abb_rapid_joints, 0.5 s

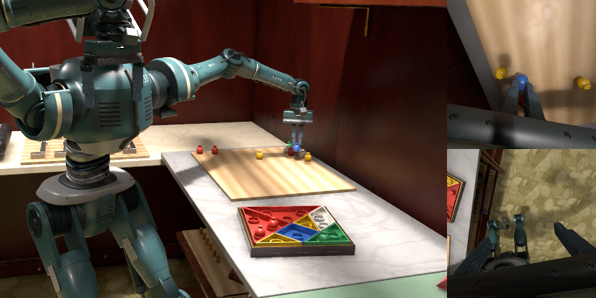R joints 153 46 -118 104 -46 100 -128, 355 -217 399, 0 0 -100, 0 -100 0, 110. L joints 39 104 -77 51 -55 69 -117, 157 785 89, 2 0 -100, -85 -53 -2, 11. Torso joints 366. Base. Camera 1242 -884 600, -63 73 -27, 75 66 3
T_ROB_R: MoveAbsJ [152.8,45.7,-118.4,104.5,-45.7,100.1,-128.2], vmax, fine, tool0;
T_ROB_R: g_MoveTo 110.0;
T_ROB_L: MoveAbsJ [39.1,104.4,-77.5,51.0,-54.9,69.4,-116.5], vmax, fine, tool0;
T_ROB_L: g_MoveTo 11.5;
Set_torso [366.4];
Set_base [0.0,0.0,0.0];

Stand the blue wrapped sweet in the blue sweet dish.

T_ROB_R: MoveAbsJ [152.9,45.6,-118.4,104.3,-45.6,100.3,-128.3], vmax, fine, tool0;
T_ROB_L: MoveAbsJ [37.6,111.6,-70.1,74.8,-62.8,66.2,-97.2], vmax, fine, tool0;
T_ROB_L: g_MoveTo 0.5;
Set_torso [365.2];
Set_base [0.1,-0.2,0.0];
